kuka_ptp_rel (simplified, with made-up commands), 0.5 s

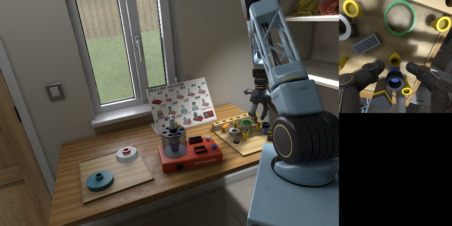R joints 58 40 -21 105 22 39 29, 244 -626 94, 0 -1 -100, -50 -86 0, 40, tips 0 -33 176, 30 125 157, 0 31 178, -30 123 158. Torso joints 506. Base. Camera 119 649 699, 44 -80 -40, -89 -44 -10

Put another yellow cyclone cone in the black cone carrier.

PTP_REL {A1 0.59, A2 1.76, A3 0.93, A4 0.24, A5 0.94, A6 -2.05, A7 -0.70}
GRIP(7.9)
SET_thumb({thumb_x 0.0, thumb_y 10.1, thumb_z 0.0})
SET_middle({middle_x 0.0, middle_y -10.2, middle_z 0.1})
SET_ring({ring_x 0.0, ring_y -0.4, ring_z 1.1})
